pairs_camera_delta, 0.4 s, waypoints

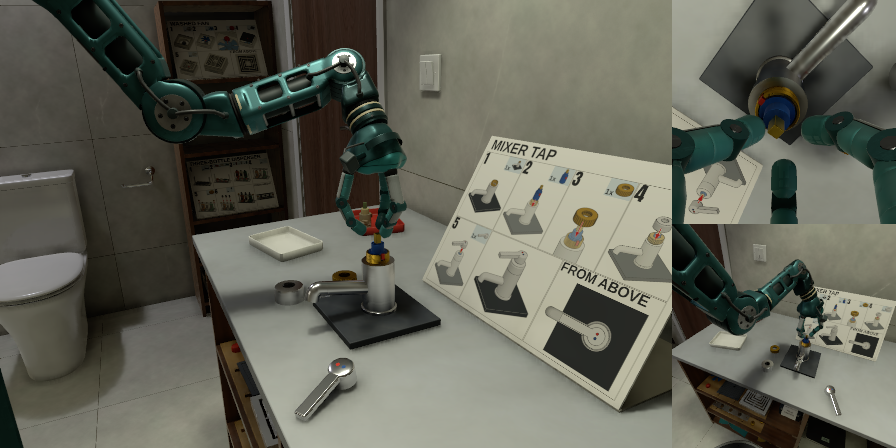R 64 2 799, 4 95 31, -56 -23 80, 29, tips 0 -24 152, 20 11 152, -19 11 152. Camera 1229, -4 -95 -31

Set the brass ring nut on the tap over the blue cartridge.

position x=-30 y=-18 z=+69 rotation rx=-0.4 ry=-9.0 rz=-3.1 grip=+29 thumb thumb_x=+0 thumb_y=-16 thumb_z=+1 index index_x=+15 index_y=+8 index_z=+1 middle middle_x=-15 middle_y=+8 middle_z=+1
